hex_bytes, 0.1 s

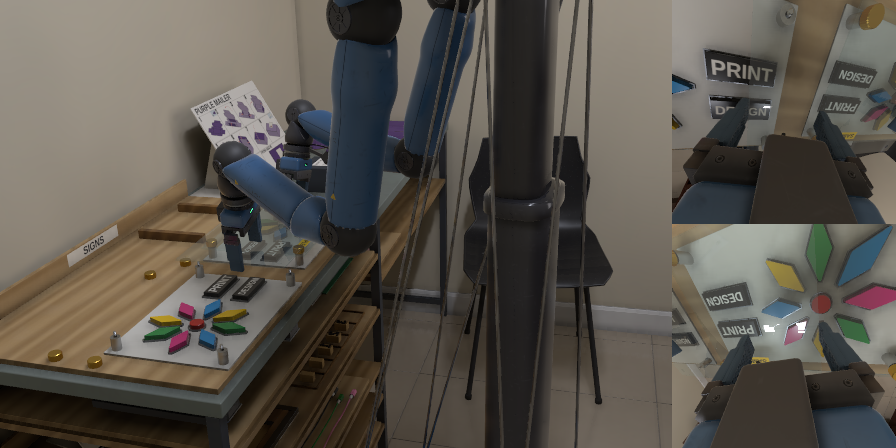R -141 626 1807, -16 96 -21, 30 25 92, 94. L -224 627 1549, 0 96 26, 29 -25 92, 94. Base. Camera 1533, -2 35 94, 100 5 0

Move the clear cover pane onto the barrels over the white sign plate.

7EC6FD84B8008008000007FD7027B7800800800000800800800
